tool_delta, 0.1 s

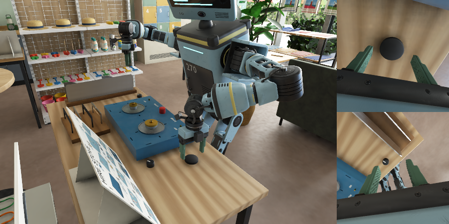R -254 398 1457, -1 100 0, 6 1 100, 54. L 98 575 755, 1 100 -1, 88 0 48, 82. Base. Camera 614, 0 46 89, 100 0 0

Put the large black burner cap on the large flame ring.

R500500500 L501499507 B500500500
